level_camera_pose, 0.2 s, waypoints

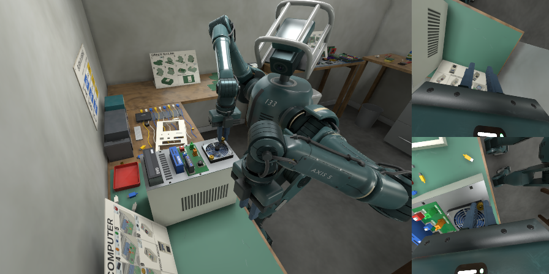R 76 485 637, 0 100 0, 96 0 29, 15. L 112 433 285, 0 100 0, 49 0 -87, 27. Base. Camera 759, 1 60 80, 100 -2 0
R519621409500600500596500529015 L528608321500600500549500413027 B500500500

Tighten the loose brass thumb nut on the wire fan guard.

R519622410500600500546500589023 B500501500
